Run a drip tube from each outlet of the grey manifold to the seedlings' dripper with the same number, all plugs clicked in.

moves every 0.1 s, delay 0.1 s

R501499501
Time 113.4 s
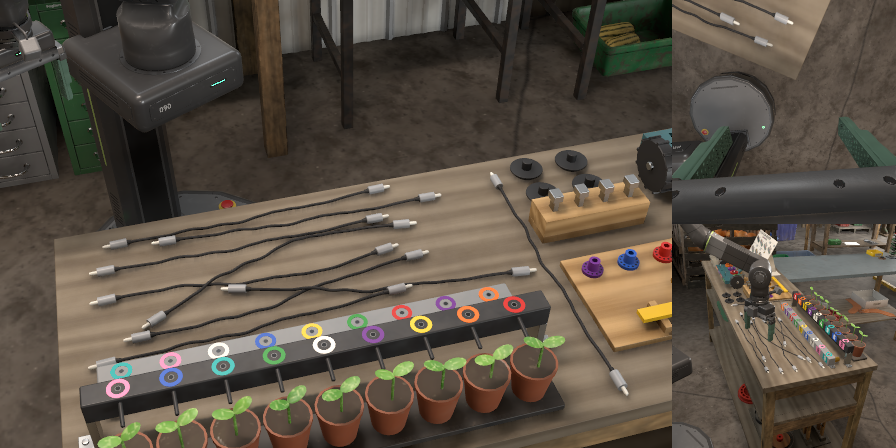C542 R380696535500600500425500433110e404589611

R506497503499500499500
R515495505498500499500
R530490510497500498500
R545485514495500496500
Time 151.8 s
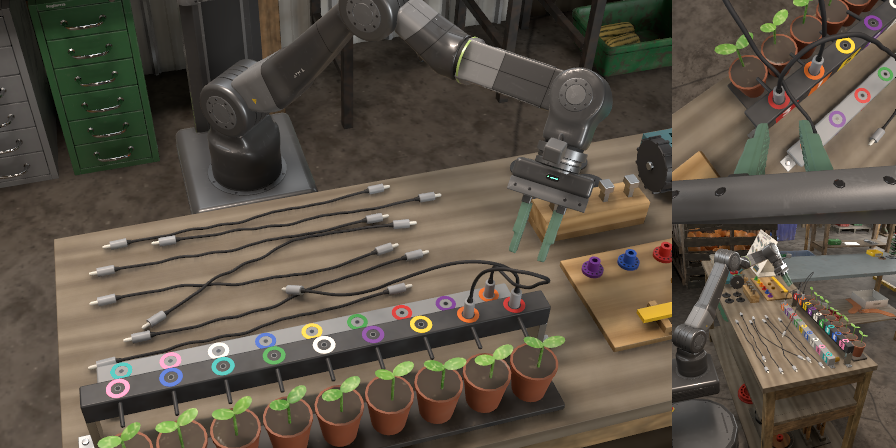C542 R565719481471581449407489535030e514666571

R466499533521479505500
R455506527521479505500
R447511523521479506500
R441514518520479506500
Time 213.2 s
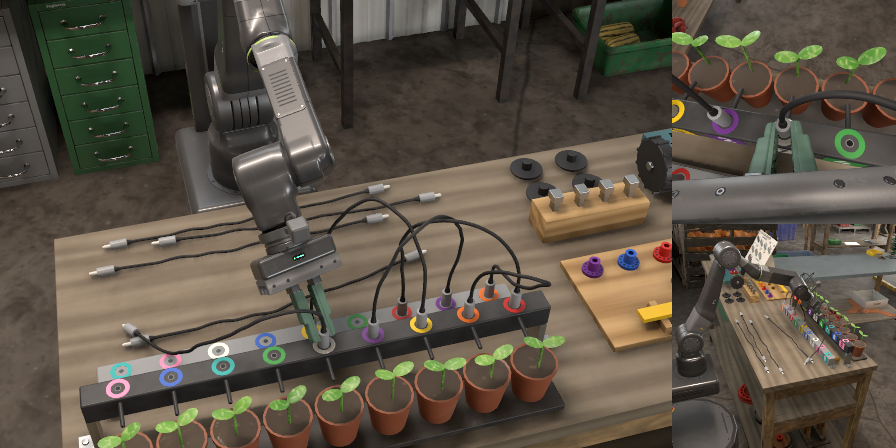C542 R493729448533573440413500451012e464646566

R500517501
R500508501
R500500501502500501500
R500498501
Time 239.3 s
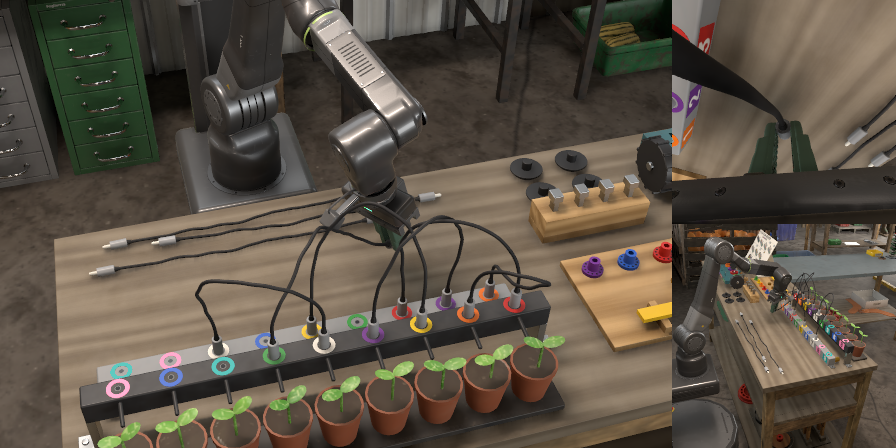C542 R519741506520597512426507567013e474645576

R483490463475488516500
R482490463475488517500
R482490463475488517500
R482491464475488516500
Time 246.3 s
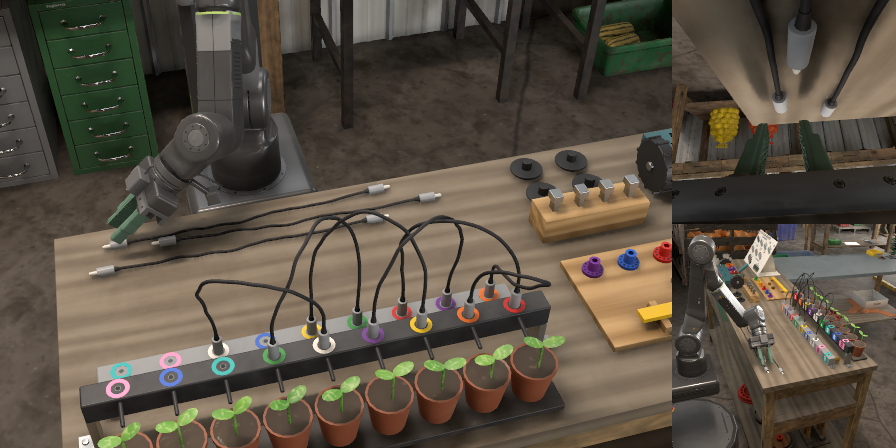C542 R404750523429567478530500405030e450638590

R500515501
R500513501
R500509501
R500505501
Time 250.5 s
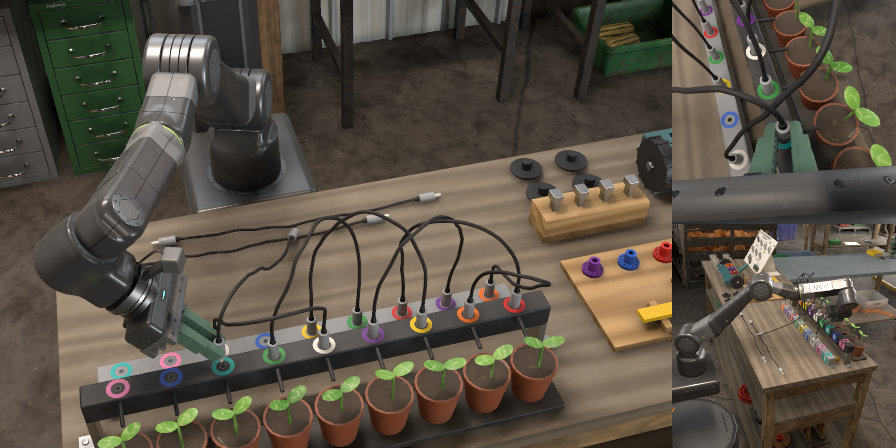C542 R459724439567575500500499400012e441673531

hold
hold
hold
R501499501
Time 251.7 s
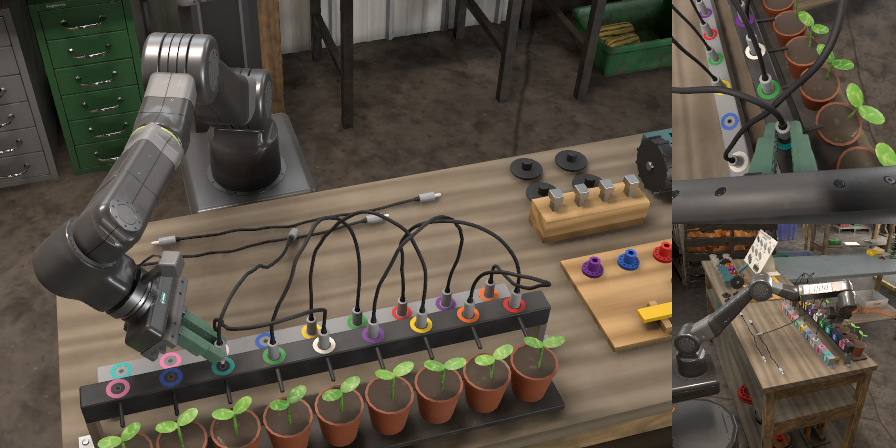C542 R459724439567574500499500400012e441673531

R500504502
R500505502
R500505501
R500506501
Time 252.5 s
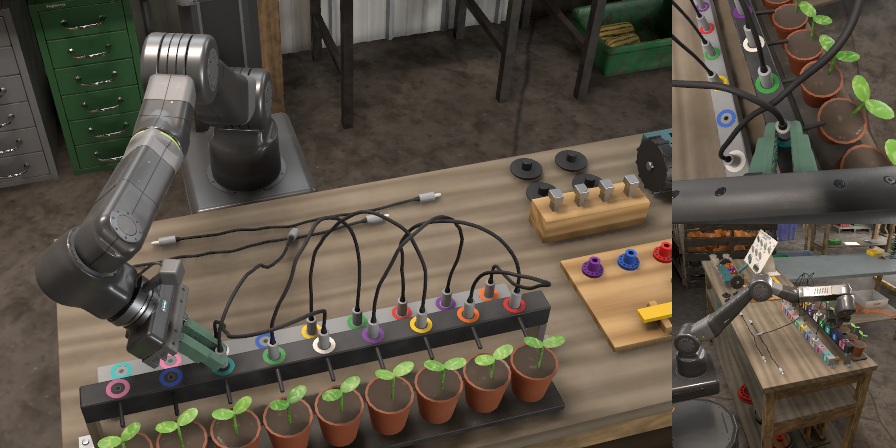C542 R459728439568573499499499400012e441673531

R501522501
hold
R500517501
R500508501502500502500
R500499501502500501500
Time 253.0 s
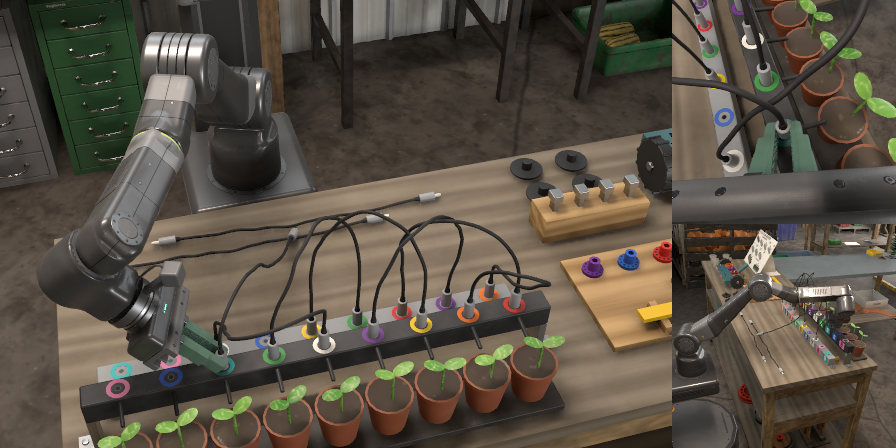C542 R459729439567574498499498400012e441673531

R500497501
hold
hold
R500497502499500500518
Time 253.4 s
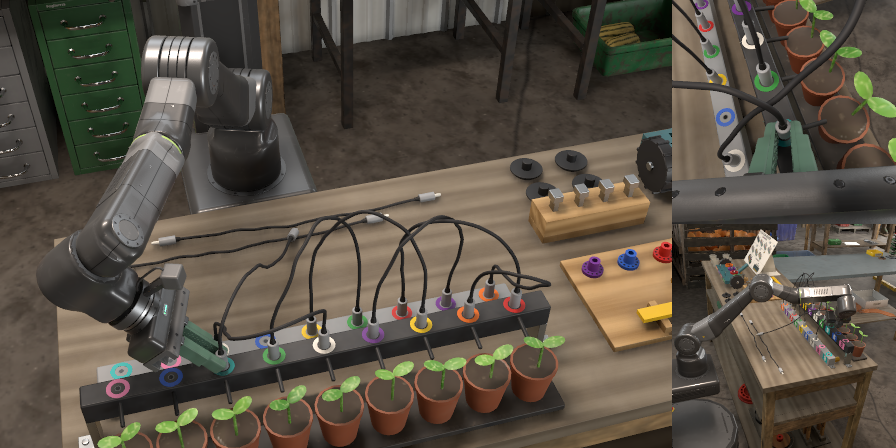C542 R459729439567574500499500400012e441674531

hold
hold
hold
hold
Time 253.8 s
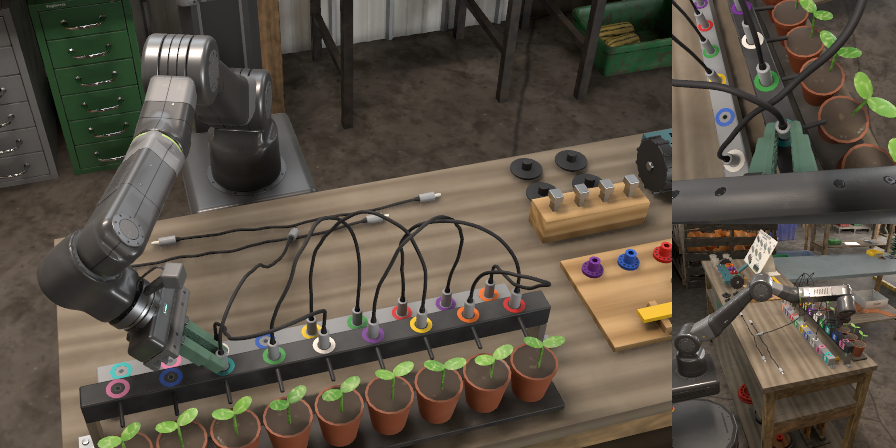C542 R459729439567574499499500400029e441673531

hold
R496497501501501500500
R488489501502503501500
R475487506505507504500
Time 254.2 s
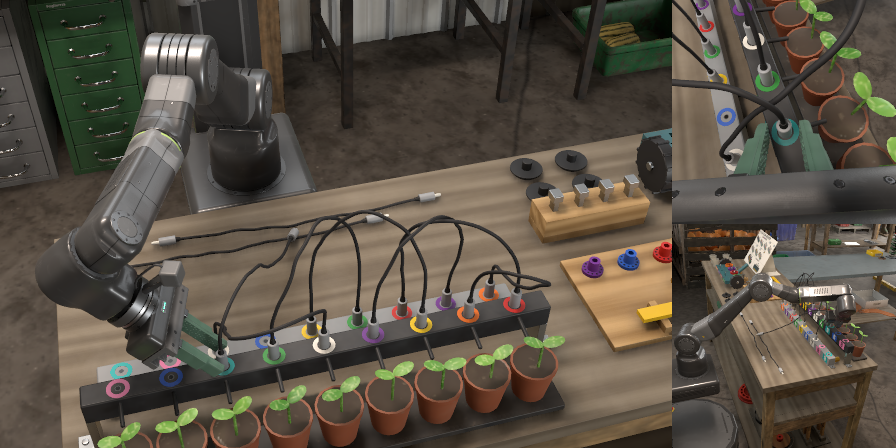C542 R457728439567574499498501400030e440673531

R460492515510513508500
R456500525513518511500
R462507535515521512500
R477508542516522513500
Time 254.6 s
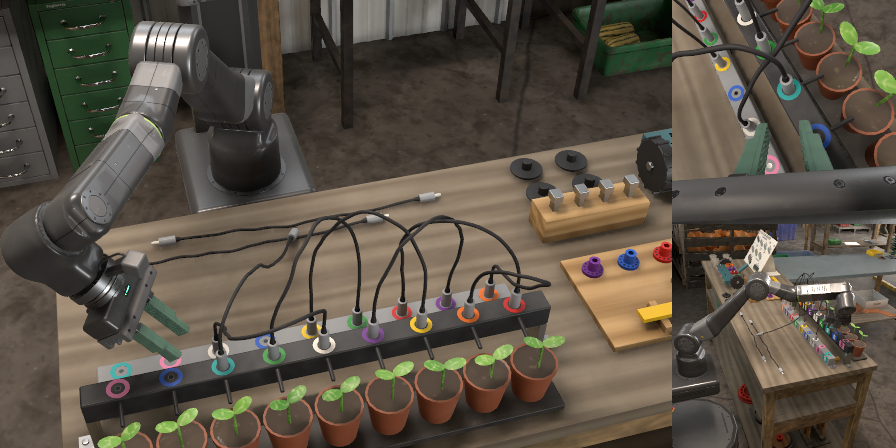C542 R443725445559581498480512403030e437669535

R490506547517522514500
R506501551517522514500
R519496555517522514500
R529495557517522514500
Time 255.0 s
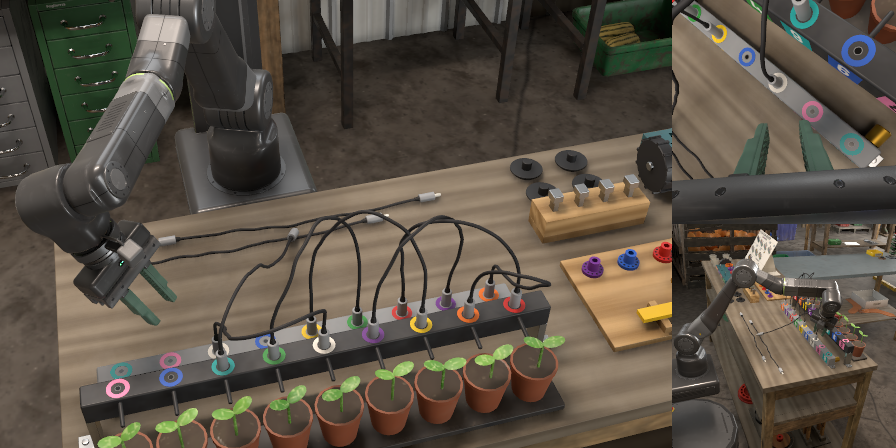C542 R438728467539592503442527423030e443652555

R534499557517522514500
R537504556517522513500
R538508554517522513500
R539511553517522513500
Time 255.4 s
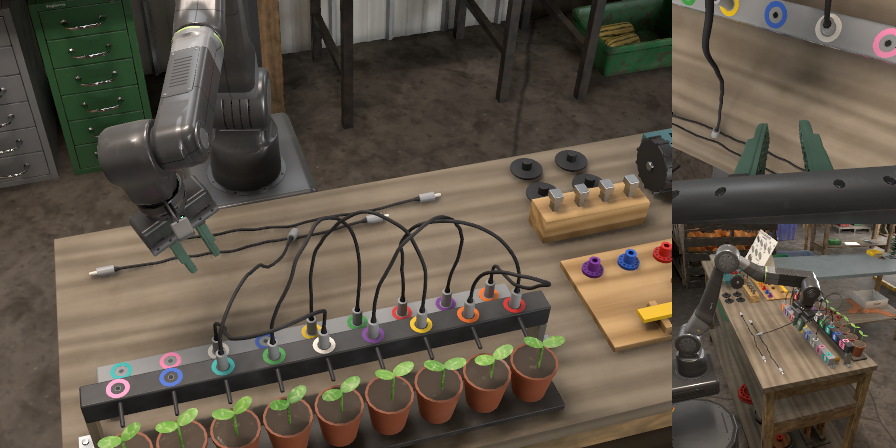C542 R452728491523596516416528454030e452644571

R540514553517522513500
R540516552517522513500
R540518551516522513500
R537521546515521511500
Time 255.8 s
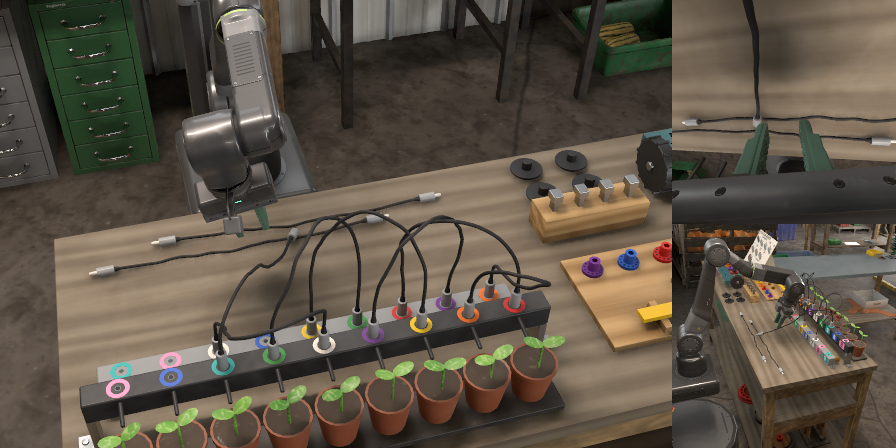C542 R466734511513594531403518486030e457641578

R530525538514518510500
R520526525511514507500
R510522512506509504500
R503514504503504502500
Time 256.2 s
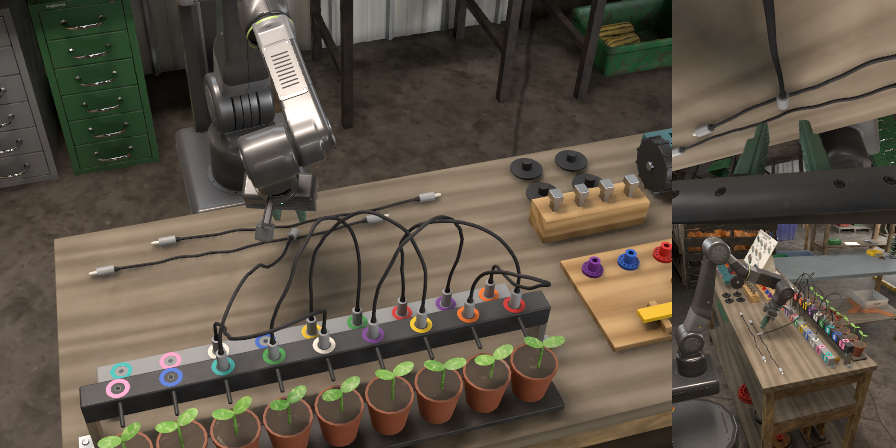C542 R479745527509588547401501516030e463642576

R500506501
hold
hold
hold
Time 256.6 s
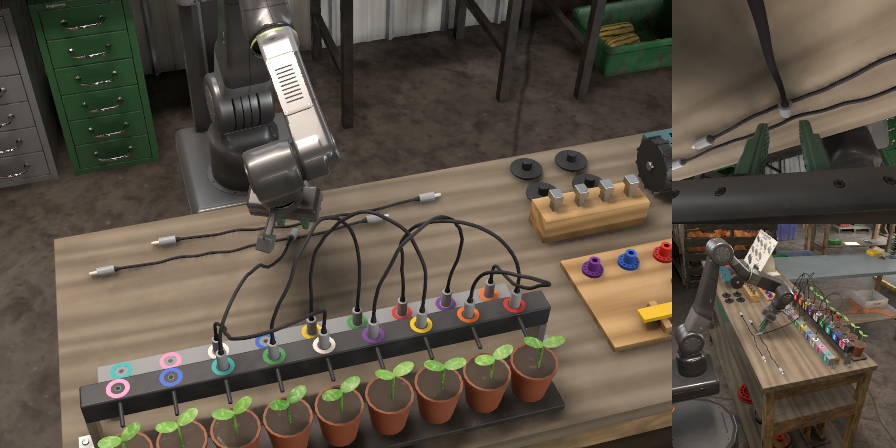C542 R479748528508587548402500518030e464643575

hold
hold
R500500500
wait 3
R499504501499500500500
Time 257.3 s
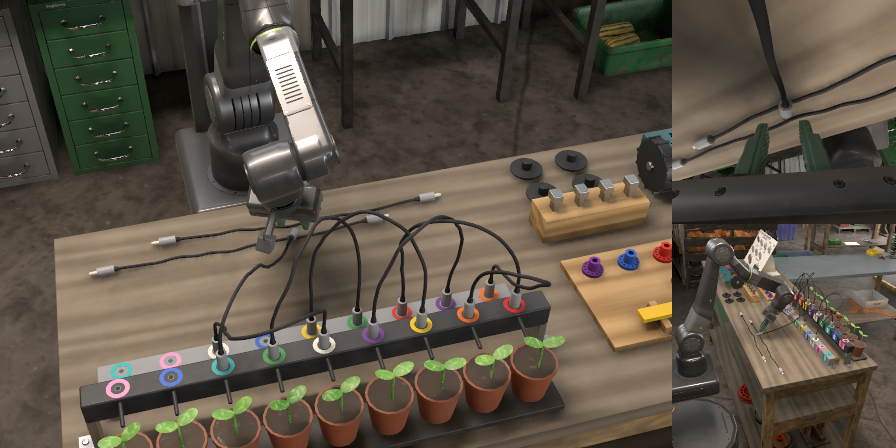C542 R479748527508587548402500518030e464643575

R498510501498501500500
R498513501498501500500
R498513501498501500500
R498510501498501501500
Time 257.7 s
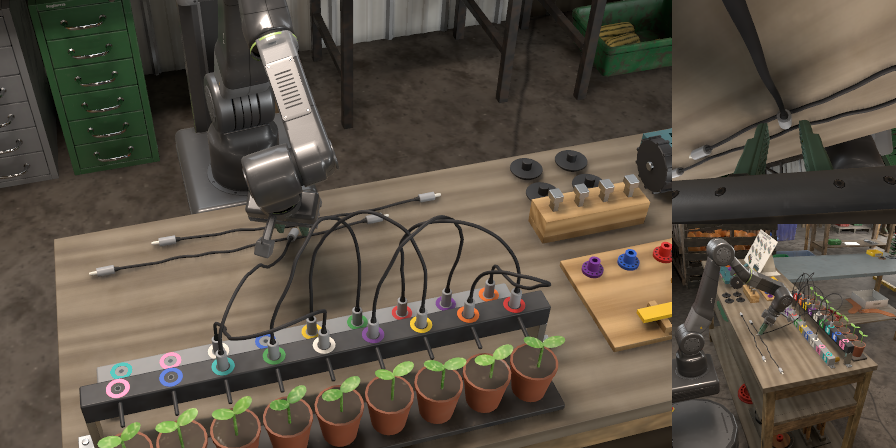C542 R479753527509589546402500519030e464644573

R499506501
R500503501499500500500
hold
hold
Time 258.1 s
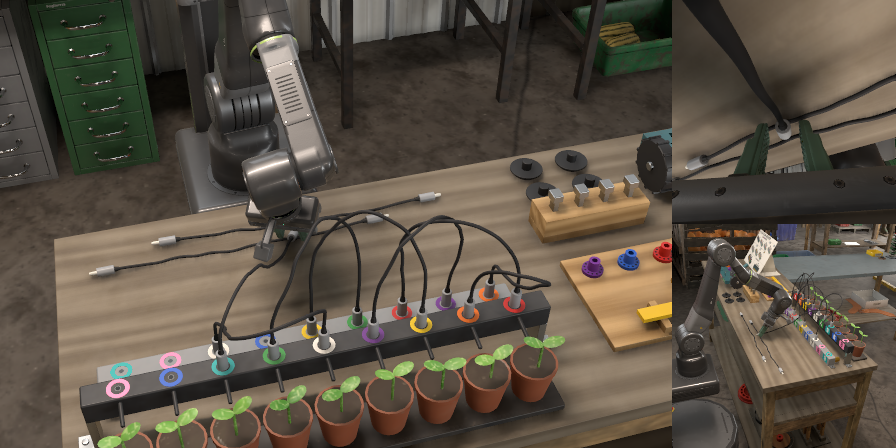C542 R479755528509589544402500519030e464644573

R499499500500500500470
hold
hold
hold
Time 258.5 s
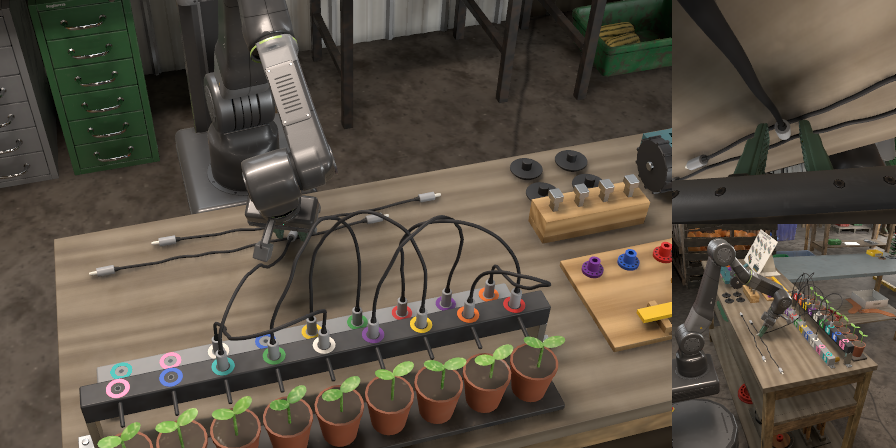C542 R478755527509589544402500519018e464644573

hold
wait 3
R500490501498498499500
R498479499496496498500
R489471486490491496500
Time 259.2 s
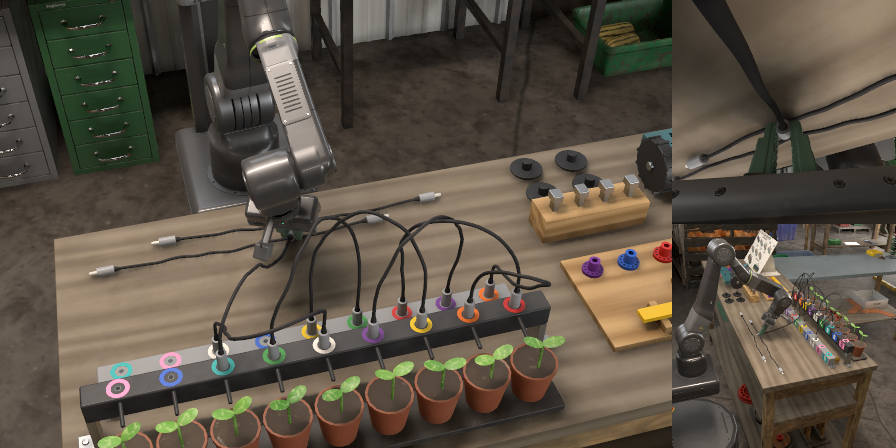C542 R478754527509589544402501518012e464643574

R478471471485486494500
R469478460482483492500
R464486453480482491500
R462491450479482492500
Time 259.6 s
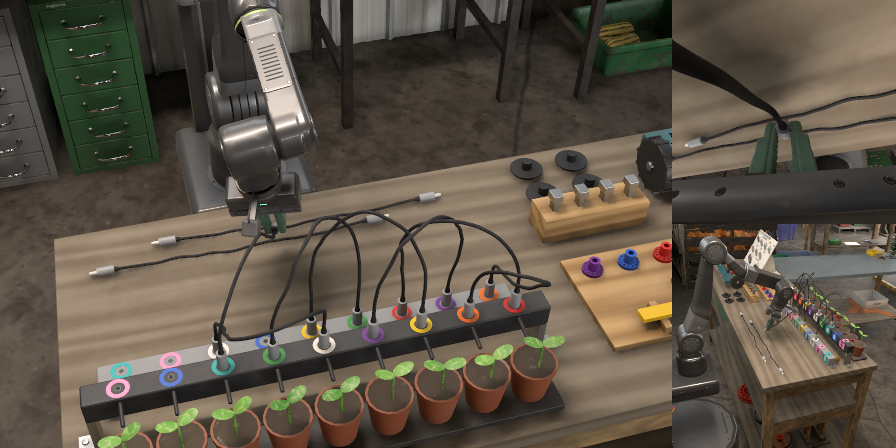C542 R469742514512596524401513495013e457640580

R461493450479482492500
R461493450480482492500
R461492450480482492500
R462492451479482492500
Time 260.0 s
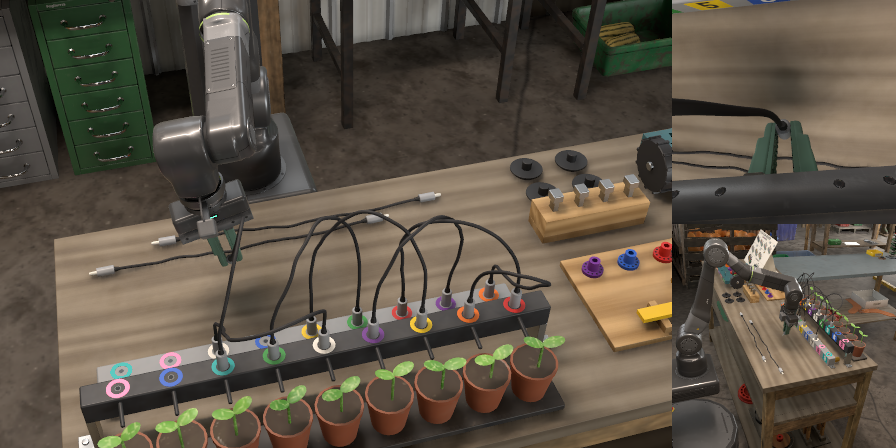C542 R452738492521598500409520464013e451642574

R462492452479482492500
R462493452480482492500
R462493452480482492500
R462493452480483491500
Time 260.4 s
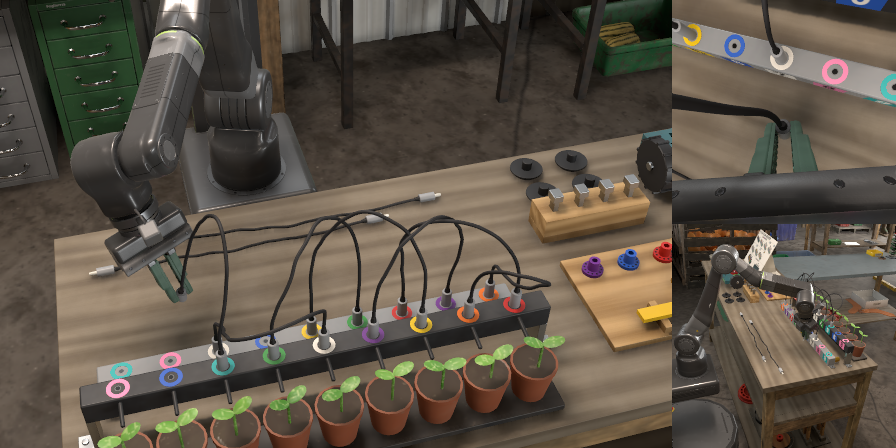C542 R438736473535592482423517439013e444646566

R463494455481483492500
R470502464483485493500
R479510475486488494500
R490513487490492496500
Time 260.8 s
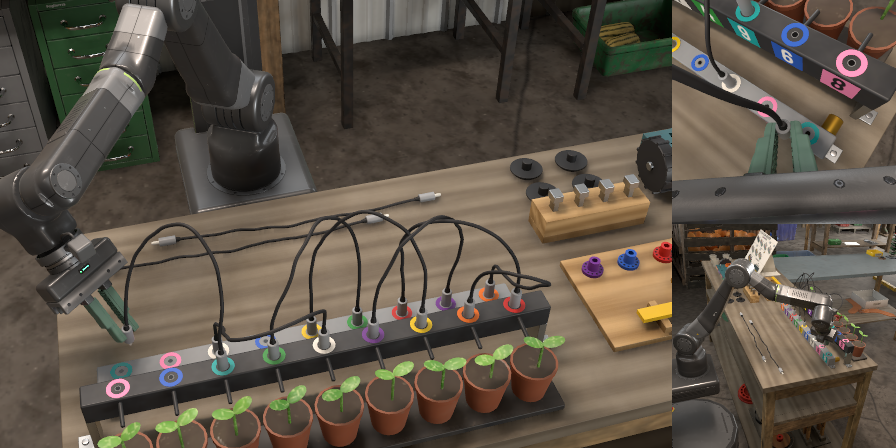C542 R422735452553578468444505417013e429659549

R497512496494496498500
R500507501
hold
hold
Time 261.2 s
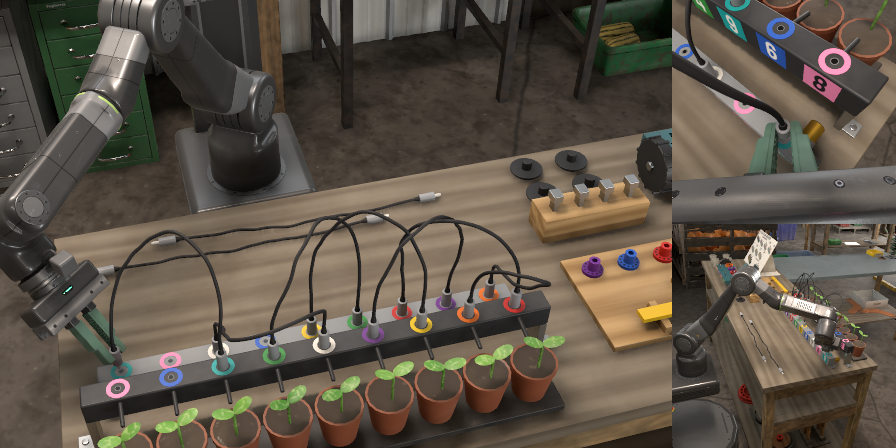C542 R420740450558574466449500414013e427660547

R501499501500499500500
hold
R501499501
hold
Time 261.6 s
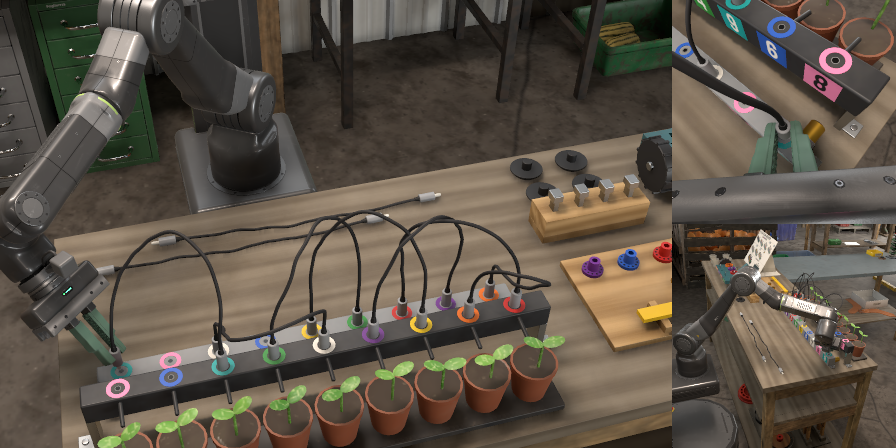C542 R420740450558574466450500414013e426661547

hold
hold
R502498502
hold
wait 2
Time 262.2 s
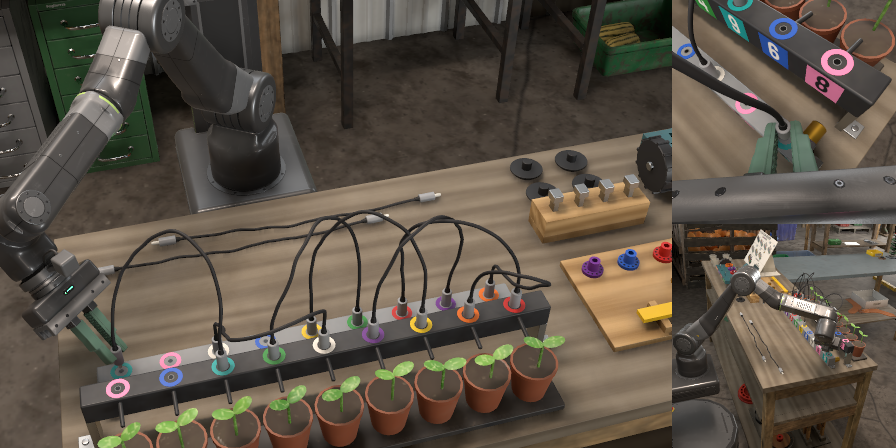C542 R420740450558574466450500414013e427660547

R501502501
R501504501
R501505501
R500505501
R500507501
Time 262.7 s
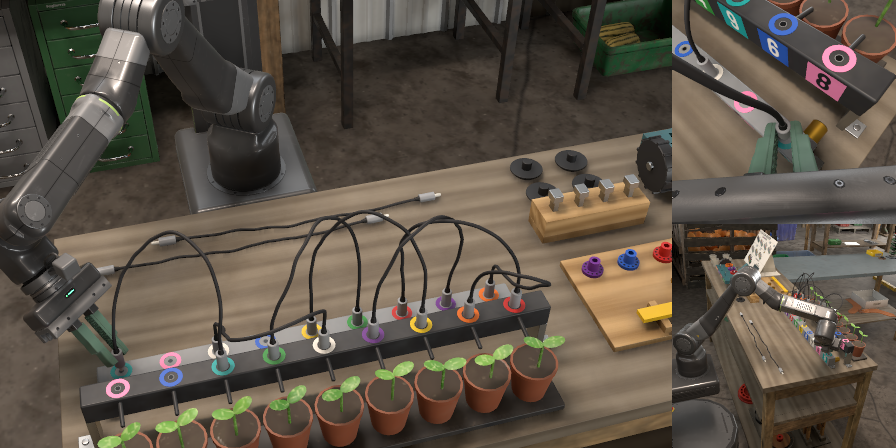C542 R420742450558574466450500414013e426661546

R500509501
R501512501
R501517501501500501500
R501519501502500502500
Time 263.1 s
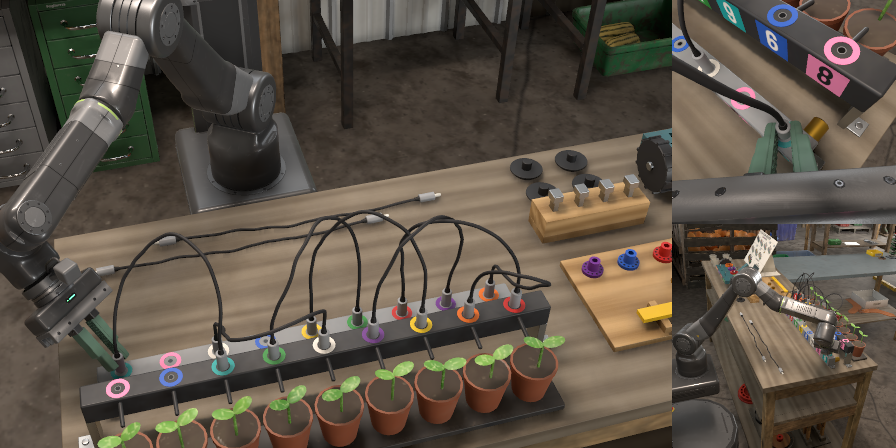C542 R420744450558573465450499414013e426662546

R501521501
R501518501
R501517501
R501508501503500502500
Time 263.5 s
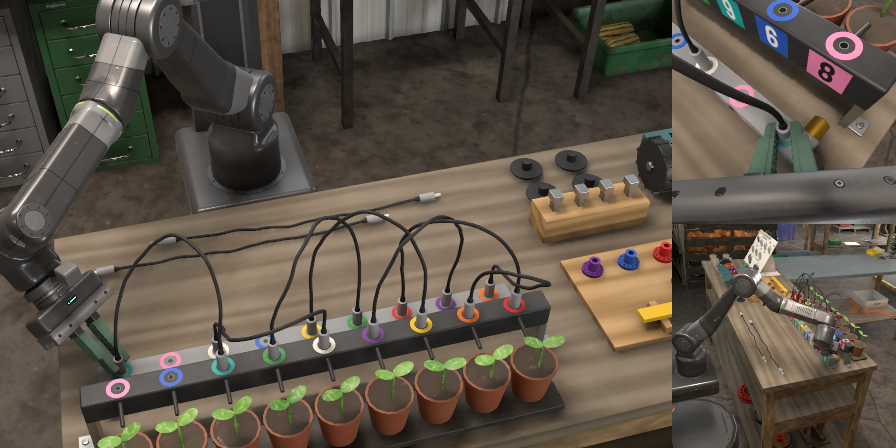C542 R420745450559573465450499414013e426662545

R501499501502500501500
R501497501
hold
hold
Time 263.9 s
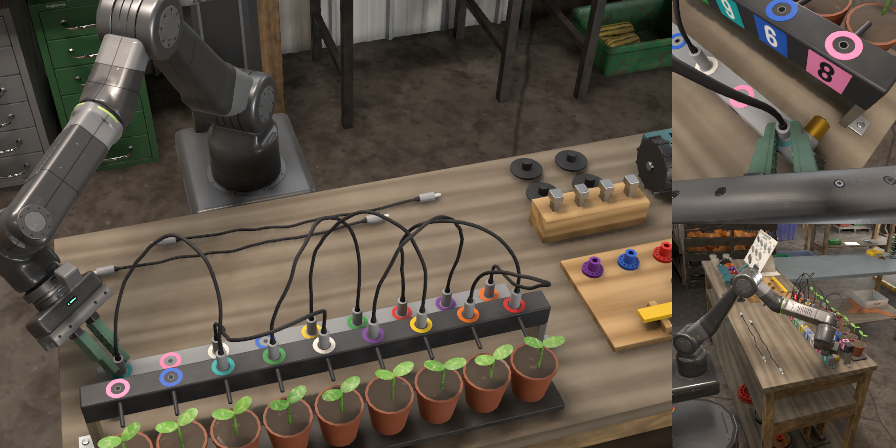C542 R420745450558574466450500413013e426662546

R501497501500500500517
hold
hold
hold
hold
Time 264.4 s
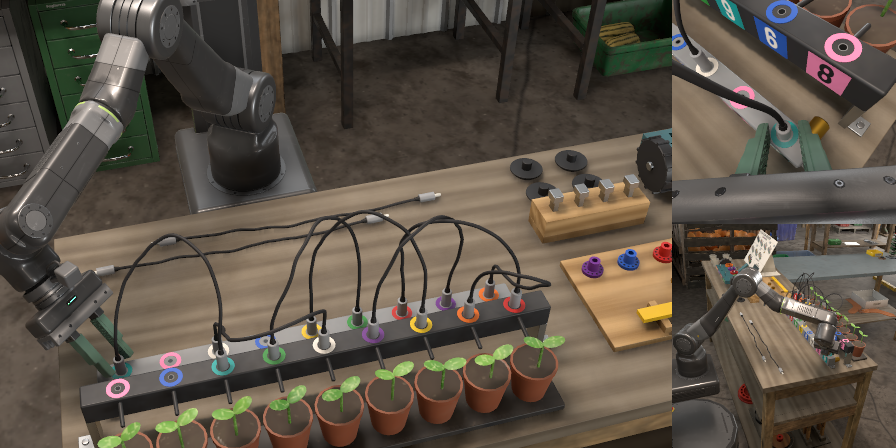C542 R420744450558574466450500413030e426662546

hold
R497496504500500501500
R490490508500499503500
R483486516501497508500
R478486525502494516500
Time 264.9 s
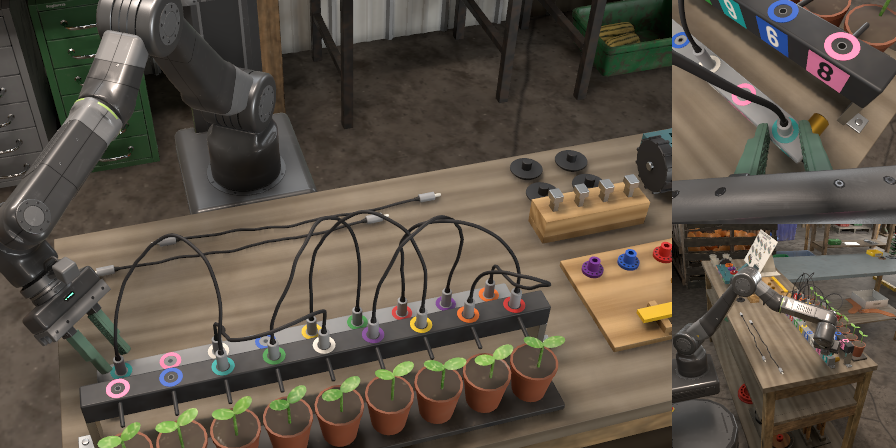C542 R418743451557575467450499413030e426661547

R479492532503492522500
R484502534504490525500
R488508534504489527500
R489509533504490528500
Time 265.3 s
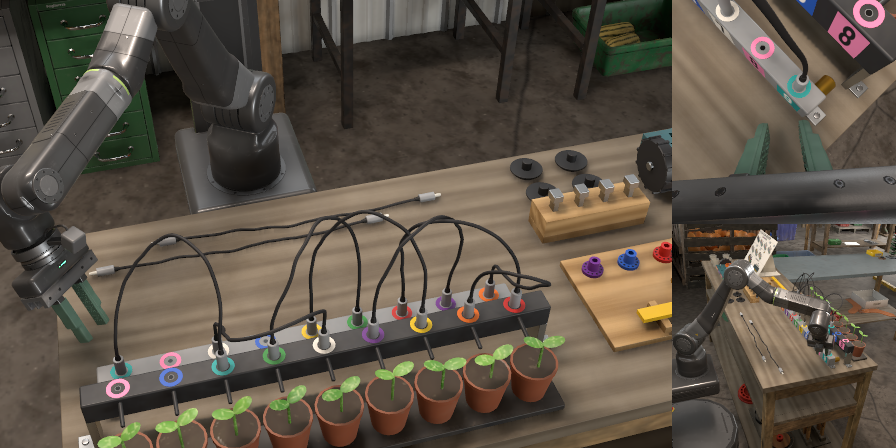C542 R410740463536590475462490408030e430654555

R490508534504490527500
R491507534504489527500
R492505535504489528500
R494503535504490528500
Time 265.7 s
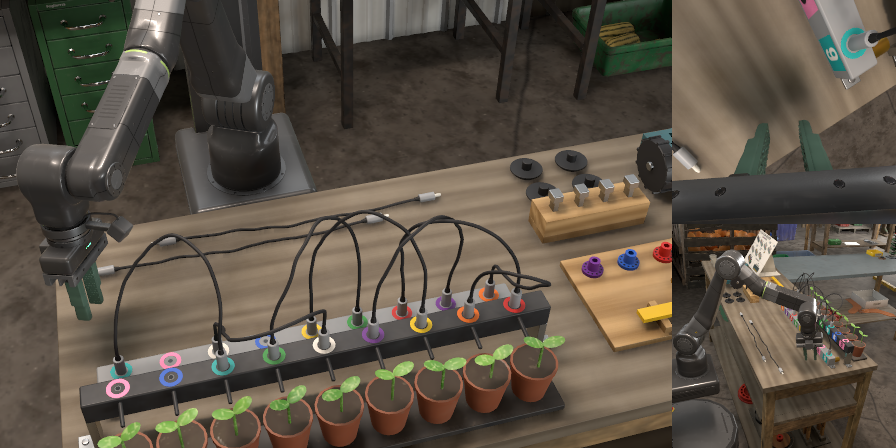C542 R404744479497599483485483403030e441646567

R496501535504490527500
R497499535504490527500
R497497535504490527500
R499495535504489527500
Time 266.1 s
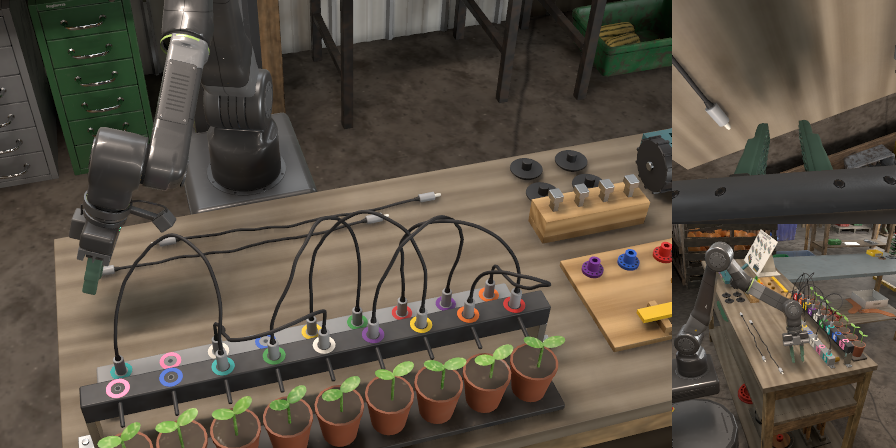C542 R402744493460591485506487401030e447641577

R500497533504490526500
R501504529504491524500
R501510520503493519500
R501514509502496511500
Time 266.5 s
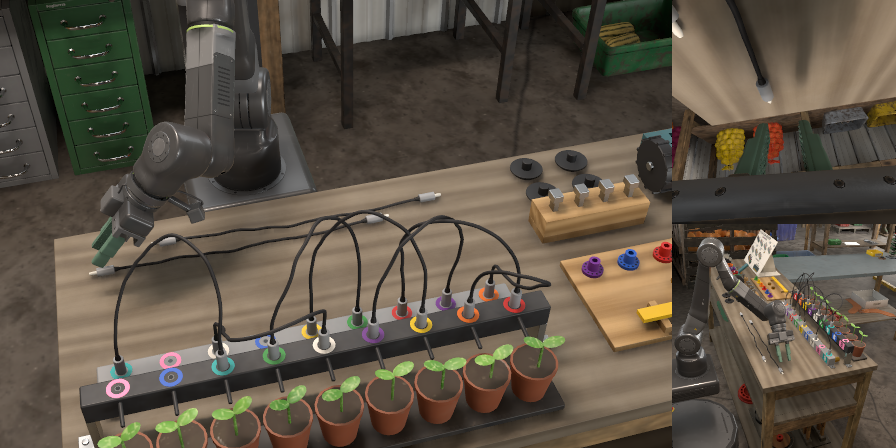C542 R402744506435574482522496403030e449640582

R500511502501498505500
R499506500
hold
hold
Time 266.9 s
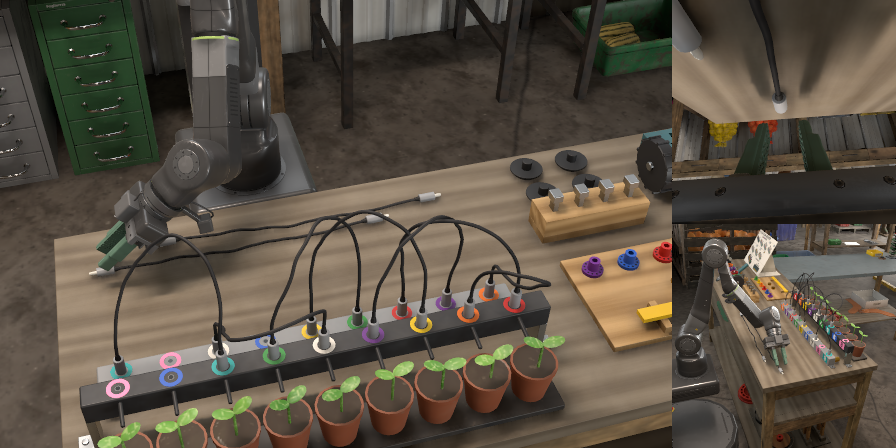C542 R402749508428567481526500404030e450641578

hold
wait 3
R499500500
hold
hold
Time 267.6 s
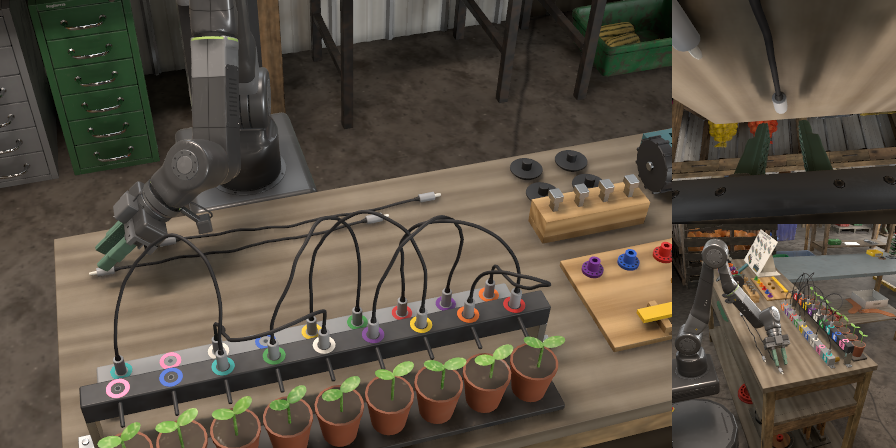C542 R401749508428567481526500404030e450641578

hold
R500504501
R500510501499500500500
R500514502
R500514501
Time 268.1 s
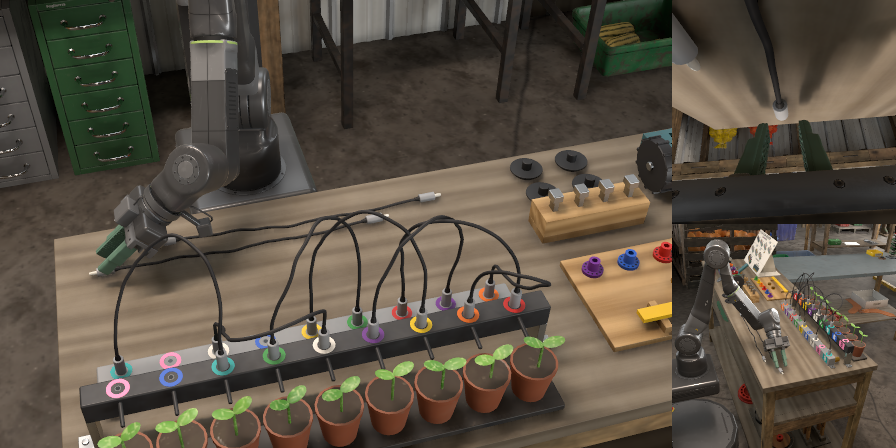C542 R401753508428567480526500404030e449642575

R499511501
R500507501
R500503501
hold
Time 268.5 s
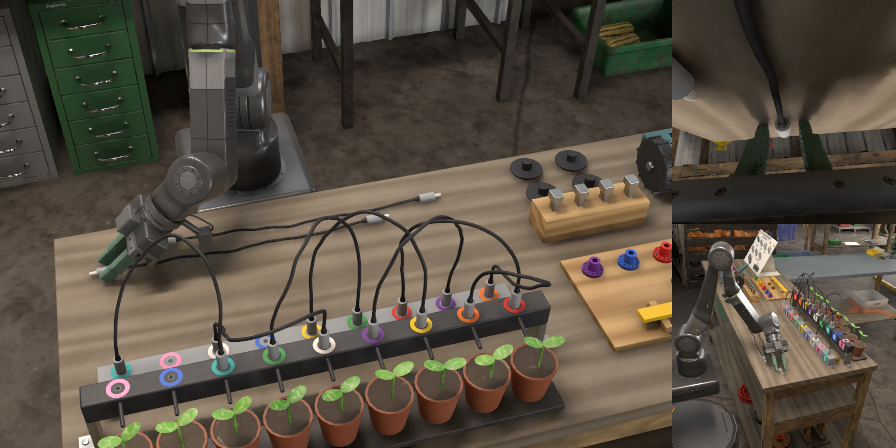C542 R401756508428567480526500404030e449643572

hold
R501499501500500500470
hold
hold
hold
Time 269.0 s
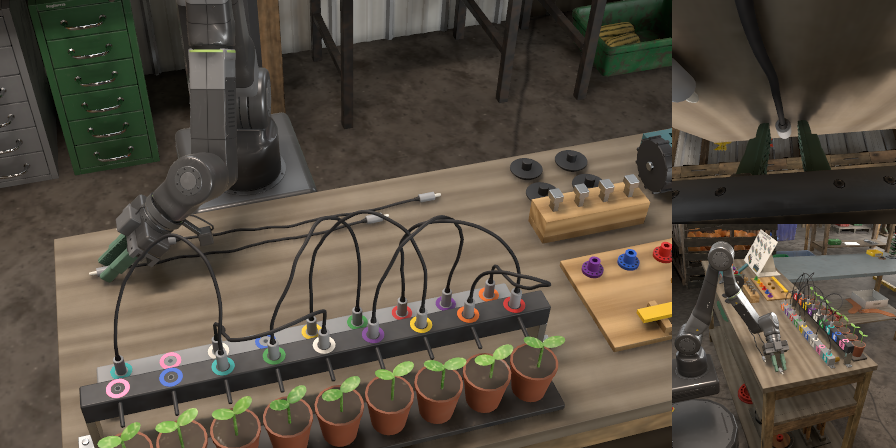C542 R401756508428567480526500404014e449643572

hold
hold
R500490500500501498500
R500478499500501495500
R500463494499502490500
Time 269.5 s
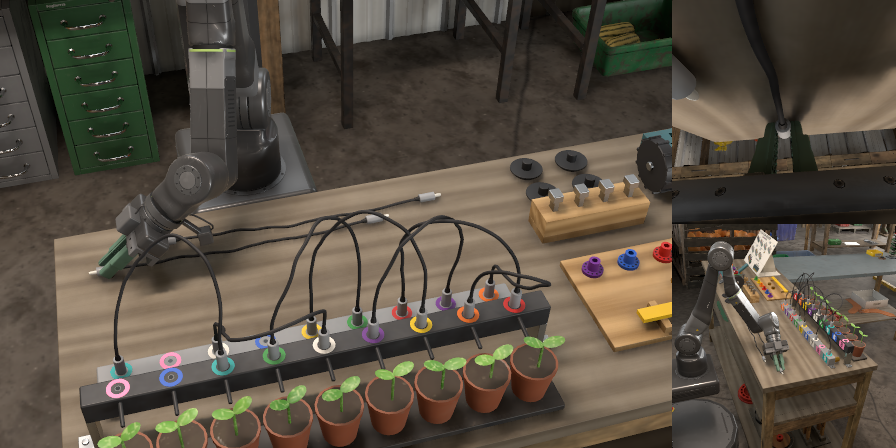C542 R401755508429568481526499403012e449643573

R499453487499504486500
R499451476500505483500
R501455467500506480500
R503460459500506478500
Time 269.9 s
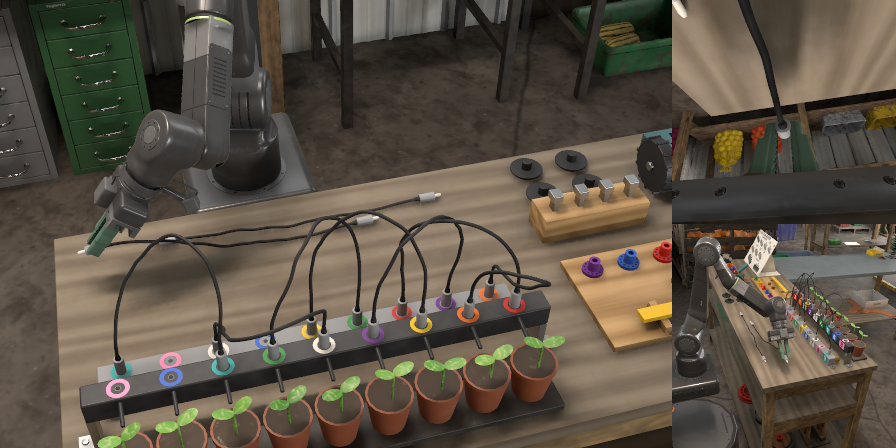C542 R401734500445582484519494402012e448639585

R505464455500505477500
R507470450500505477500
R509474447499506477500
R511480444499506477500
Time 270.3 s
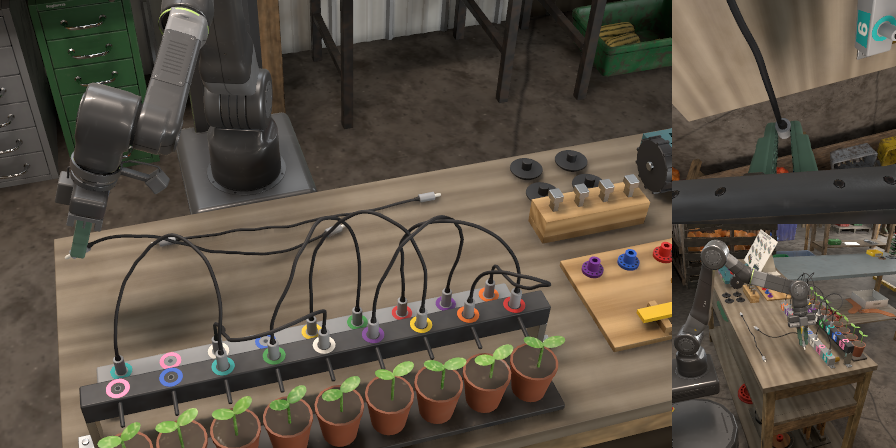C542 R403721483471595488509490401012e446642575

R513485443499506477500
R519490443499506476500
R525492444499507474500
R534495450499507473500
